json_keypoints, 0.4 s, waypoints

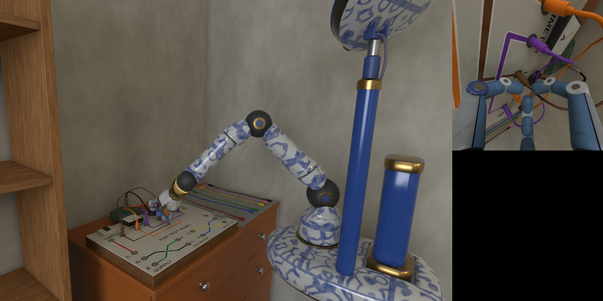R 649 229 980, 71 -12 -70, 69 -12 72, 16, tips 0 -16 133, 14 8 133, -14 8 132. Base. Camera -158 940 1439, 55 -81 -18, -82 -57 4
{"arm": {"points": [563.8, 243.1, 1063.7, 636.0, 231.4, 966.9, 661.0, 227.1, 992.8], "thumb": [0.0, -16.3, 132.6], "index": [14.0, 8.1, 132.6], "middle": [-13.9, 7.7, 132.3]}, "base": [0.0, 0.0, 0.000]}

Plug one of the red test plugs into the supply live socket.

{"arm": {"points": [520.4, 242.6, 1123.7, 584.9, 230.6, 1021.4, 613.1, 225.9, 1046.9], "thumb": [0.0, -17.1, 132.8], "index": [15.0, 8.1, 132.6], "middle": [-15.5, 8.4, 132.7]}, "base": [0.1, -0.1, 0.000]}
